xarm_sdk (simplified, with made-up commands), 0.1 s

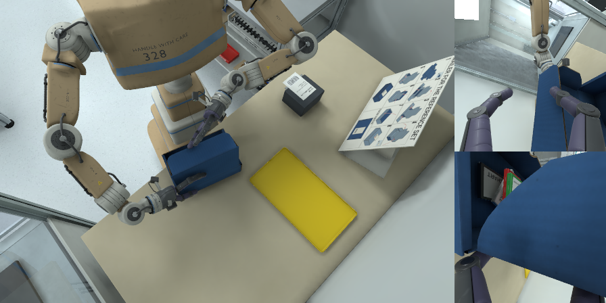R 496 -115 913, -8 91 -41, -8 40 91, 100, tips 0 -59 146, 0 58 147. L 420 -75 1068, 54 -84 -7, -38 -17 -91, 63, tips 0 42 146, 0 -38 147. Base. Camera 774 -130 1860, -33 15 -93, 45 89 -1
right.set_servo_cartesian([495.9, -114.6, 913.1, 114.2, 2.2, -173.9])
right.set_gripper_position(673)
right.move_thumb(0.0, -58.7, 146.1)
right.move_index(0.0, 57.8, 146.5)
left.set_servo_cartesian([419.7, -74.6, 1067.7, -94.4, -24.3, -145.2])
left.set_gripper_position(425)
left.move_thumb(0.0, 41.7, 146.0)
left.move_index(0.0, -38.0, 146.6)
base.move(0.0, 0.0, 0.0)

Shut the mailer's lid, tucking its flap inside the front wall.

right.set_servo_cartesian([495.8, -114.8, 913.3, 114.2, 2.3, -173.9])
right.move_thumb(0.0, -58.7, 145.6)
left.set_servo_cartesian([424.5, -74.8, 1053.1, -98.8, -28.7, -142.8])
left.set_gripper_position(478)
left.move_thumb(0.0, 48.8, 146.2)
left.move_index(0.0, -37.5, 146.7)
